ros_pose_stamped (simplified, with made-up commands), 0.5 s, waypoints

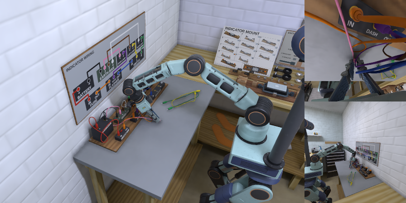R 537 -6 29, -43 -28 -86, 55 -84 0, 11. Base. Camera 147 967 1009, 31 -71 -63, -92 -40 0
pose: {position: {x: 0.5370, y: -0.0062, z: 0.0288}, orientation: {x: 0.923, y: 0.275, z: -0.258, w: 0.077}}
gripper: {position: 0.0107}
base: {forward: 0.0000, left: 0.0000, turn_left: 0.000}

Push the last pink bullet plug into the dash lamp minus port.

pose: {position: {x: 0.5565, y: -0.0427, z: 0.1646}, orientation: {x: 0.983, y: 0.174, z: -0.033, w: 0.054}}
gripper: {position: 0.0000}
base: {forward: 0.0001, left: 0.0001, turn_left: 0.000}
